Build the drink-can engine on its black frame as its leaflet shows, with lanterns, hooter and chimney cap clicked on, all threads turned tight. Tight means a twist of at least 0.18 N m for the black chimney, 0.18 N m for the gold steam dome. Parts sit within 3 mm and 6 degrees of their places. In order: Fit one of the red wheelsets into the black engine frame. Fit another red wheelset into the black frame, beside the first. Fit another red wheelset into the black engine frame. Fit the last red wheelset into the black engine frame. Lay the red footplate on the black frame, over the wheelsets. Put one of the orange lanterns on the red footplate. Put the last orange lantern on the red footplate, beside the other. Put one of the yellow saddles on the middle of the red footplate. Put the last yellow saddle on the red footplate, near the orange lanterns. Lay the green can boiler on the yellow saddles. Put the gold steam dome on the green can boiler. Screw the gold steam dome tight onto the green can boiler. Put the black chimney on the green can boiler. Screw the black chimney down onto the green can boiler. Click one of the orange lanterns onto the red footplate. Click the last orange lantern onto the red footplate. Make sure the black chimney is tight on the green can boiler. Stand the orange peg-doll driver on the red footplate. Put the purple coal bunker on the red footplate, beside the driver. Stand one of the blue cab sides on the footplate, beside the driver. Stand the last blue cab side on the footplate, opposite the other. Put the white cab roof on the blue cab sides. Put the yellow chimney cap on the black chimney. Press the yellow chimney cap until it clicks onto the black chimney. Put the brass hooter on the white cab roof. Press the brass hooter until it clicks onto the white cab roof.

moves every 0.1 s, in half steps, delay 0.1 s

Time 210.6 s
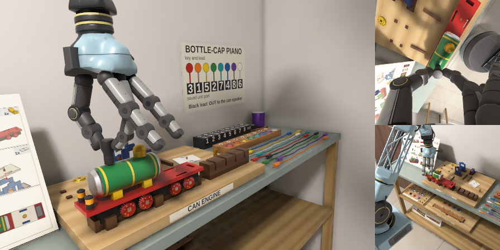C511 R463524359499600500593501462019t500478675i530620661m500520678r470616664e549379343

R500498498500532500500t500519492i500492506m500470486r500496503
R500498500500564500500t500521492i500492506m500468485r500498502
R500498500500588500500t500523490i500492505m500464482
R500498500500598500500t500525489i500492505m500462480r500499500
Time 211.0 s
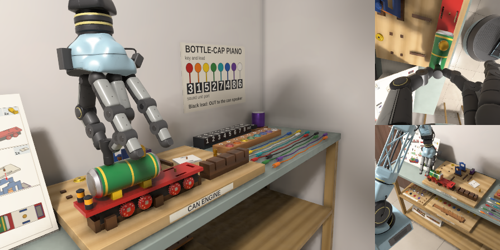C511 R463525359500600500575501433018t500479675i530611668m500520678r470609670e548378342

R500498500500600500500t500524489i500492505m500463481r500498501
R500498500500602500500i500492505r500496502
R500498500500602500500t500523490r500494503
R500500500500602500500
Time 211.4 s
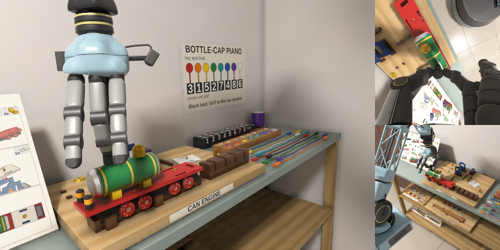C511 R463524359499600500508500400018t500479675i530601674m500520678r470605671e543376334

R500500500500602500500i500499500m500464482r500494503
R500500500500602500500r500494503
R500500500500602498500
R500500500500602498500t500522490i500497501r500496502
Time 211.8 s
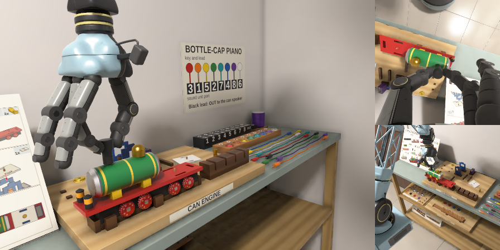C511 R463524359499600500437499422018t500479675i530599675m500520678r470598675e538374326

R500500500500602500500
R502500500500602500500i500496501r500498501
R502500502500602498500e472502454
R502500502500602498500
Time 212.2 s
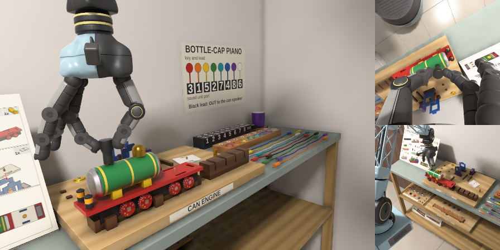C511 R463524359499600500401499488018t500480675i530595676m500521678r470595676e533374317

R502502502500602500500
R502502502500602500500
R504502502500602498500
R504502502500602498500
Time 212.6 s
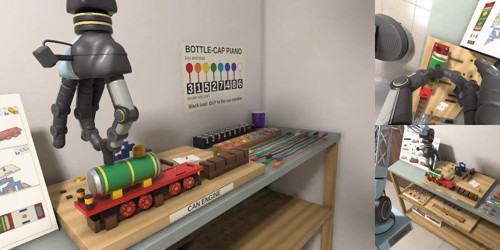C511 R463524359499600500420499560018t500480675i530594676m500521678r470595676e528375308

R504502504500602500500e472512454
R504502504500600500500
R504502502500598498500
R504502504500598498500
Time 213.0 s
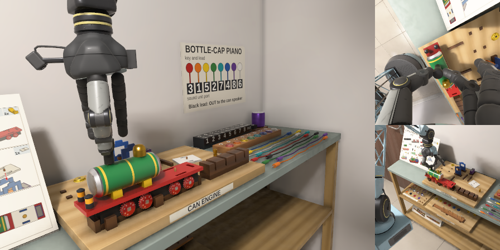C511 R462524359499600500484500599018t500479675i530594676m500520678r470595676e522377299

R506502502500598498500
R506504502500598498500
R504504502500598498500
R504502502500596500500e470524458
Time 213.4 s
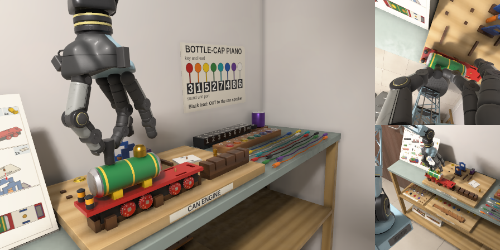C511 R463524359499600500554500584018t500479675i530594676m500520678r470595676e517380290

R502502502500572500500
R502502502500532500500
hold
R504502502500500500500
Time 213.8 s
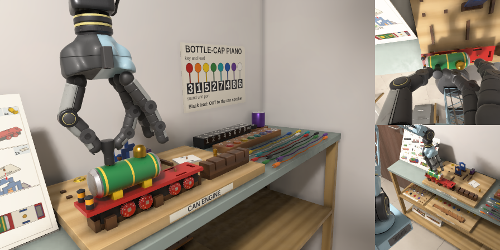C511 R463524359499600500584501555018t500479675i530594676m500520678r470595676e513384284

R504502500
Rm500466483
Rt500511496m500482493
R502500500t500499500m500499500
Rm500501500
hold
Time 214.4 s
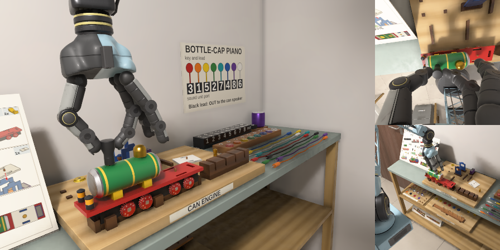C511 R463524359499600500584501554021t500477675i530594676m500521678r470595676e513384284

Rt500500499m500501500
Rt500499500i500502499m500501500r500502499
Rt500495500i500506498m500505500r500505497
Rt500491500i500515492m500508500r500517491
Rt500491500i500517490r500519489
Rt500495500i500516490m500504500r500519487
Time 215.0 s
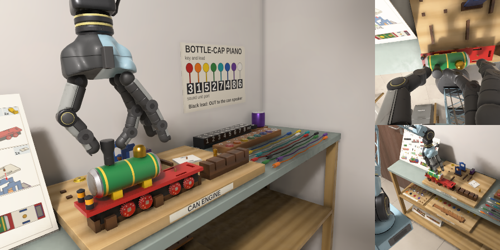C511 R463524359499600500584501555031t500472675i530601673m500526678r470602673e513384284

Rt500499500i500513491r500511491
Ri500510493r500509492
Ri500508494r500508493
Rr500506494
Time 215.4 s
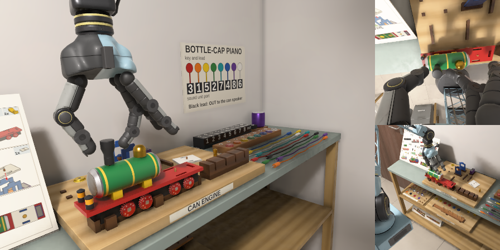C511 R463524359499600500584501555039t500467675i530620661m500530678r470618663e513384284

R500498502r500503497
R500494502r500505496
R500490500500492500500i500501499r500505496
R502488500500480500500
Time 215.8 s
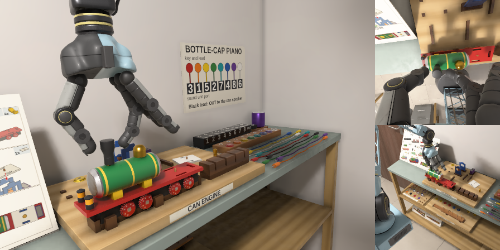C511 R463524359499600500584501555039t500468675i530624658m500530678r470619662e513383284

R502486500500456500500r500503497
R502486500500428500500
R500486500500408500500i500502498
R500492500500402500500
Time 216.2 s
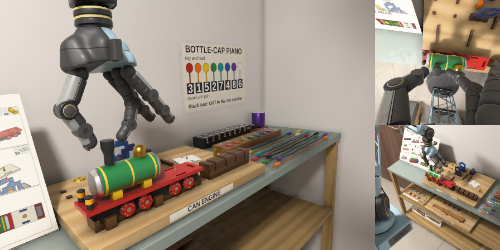C511 R463521359499600500562500579039t500468675i530623658m500530678r470624657e517380287

R500498500500402500500
R502500500500404500500e523486534
R500498500500404500500
R500498500500404500500
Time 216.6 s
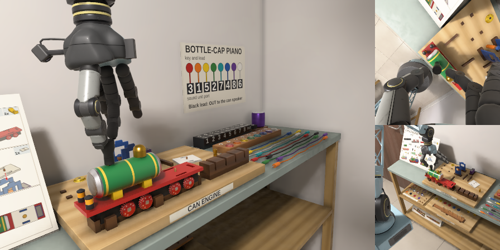C511 R463520359500600500493500600039t500468675i530623659m500530678r470625657e523376295

R500500502500404500500
R502500500498402500500
R500498500498400502500
R500498500500400502500
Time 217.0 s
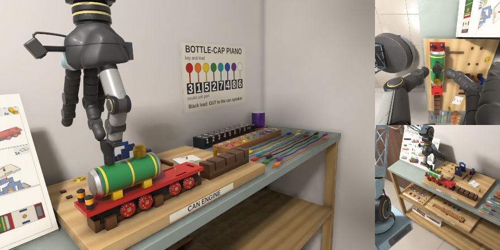C511 R463520359500600500428500570039t500468675i530623659m500530678r470625657e528373304

R502500500500400500500e521496534
R500500500500398500500
R500498500500398500500
R502498502500400500500
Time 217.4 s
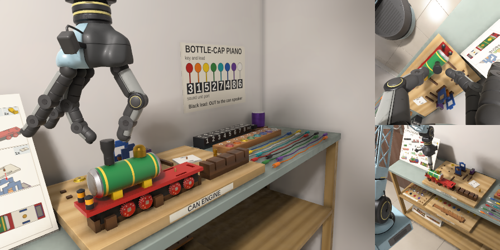C511 R463520359499600500400499500039t500468675i530623659m500530678r470625657e533372312

R502498500500400500500
R500500500500398500500
R500500500500398500500e521502536
R500500502498400502500
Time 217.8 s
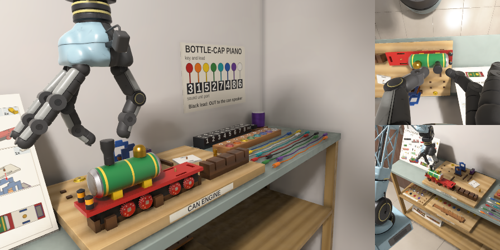C511 R463520359500600501428500431039t500468675i530623659m500530678r470625657e538372321

R500498500498400502500
R500500502500400500500
R500506500500398500500e517510537
R500512500500398500500
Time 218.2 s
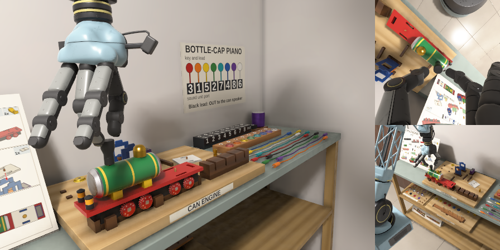C511 R463520359499600500495500400039t500468675i530623659m500530678r470625657e543373330

R500512500500400502500
R500510500500400502500
R500512500500398502500
R500512500500404500500
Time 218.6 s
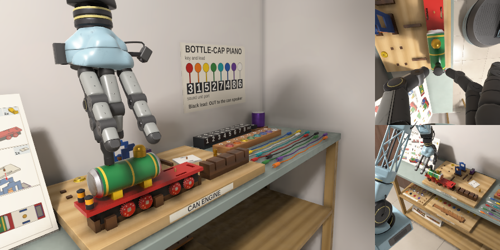C511 R463522359499600500566501424039t500468675i530623659m500530678r470625657e547376339

R502508500500438500500
R500502500
R500500498500498500500
hold
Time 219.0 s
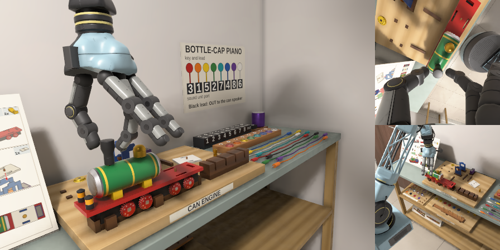C511 R463524359500600500593501463039t500468675i530623659m500530678r470625657e550379345

Ri500502498m500499500
Rt500504500m500495500
R500498500t500507500m500492500
Rt500510500m500489500
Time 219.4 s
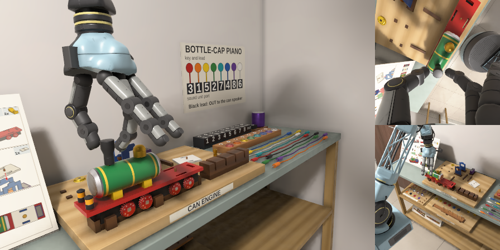C511 R463524359500600500593500462035t500469675i530622659m500527678r470625657e550380345

Rt500510501m500495500
Rt500504501m500500499
Rt500502499m500493498
Rt500511495i500499500m500475491r500495505
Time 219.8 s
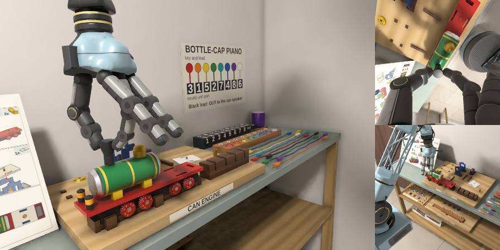C511 R463524359500600500593500462023t500477676i530622660m500523678r470625657e550379345

Rt500521490i500496503m500462482r500493506
Rt500526487i500493505m500459478r500493506
Rt500525488i500494504m500462479r500492506
R500500500500508502500i500496502m500462480r500492506
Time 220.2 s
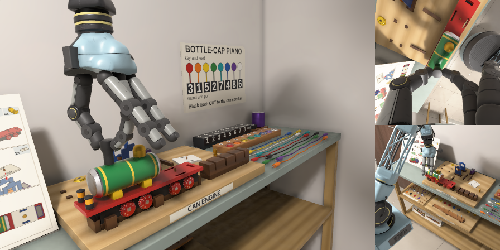C511 R463524359500600500593500462018t500478675i530612668m500519677r470618663e550380345

R500502500500520502500t500524489i500499500r500492506
R500502500500550500500r500492505
R498502500500580500500i500504498r500492505
R498502500500598500500r500493504e472484454
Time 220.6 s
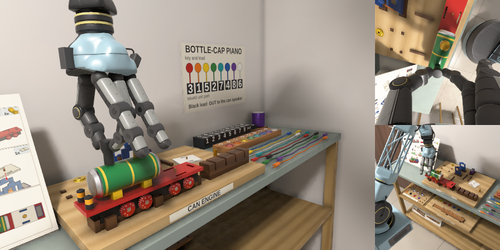C511 R463524359499600500580500439018t500478675i530603673m500519677r470608670e549379343

R500502500500602500500r500493504
R500502500500602500500
R500504500500602500500i500499500r500495502
R500504500500604498500
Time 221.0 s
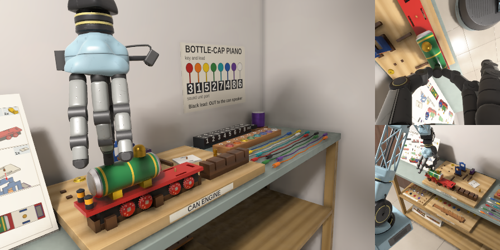C511 R463524359499600500516500401018t500478675i530608670m500519677r470600674e543376334

R500504502500604498500i500497502r500497501
R500504502500602500500i500494503r500496501
R500504502500602500500e470496452
R500504500500602498500t500524489i500497501m500461480
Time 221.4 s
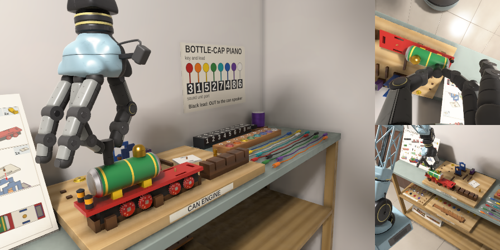C511 R463524359499600500443499418018t500478675i530602673m500519677r470595676e538374326

R500504500500602498500i500497501
R502506502500602498500t500525489i500496502
R502506502500602498500
R502506502500602498500i500496502
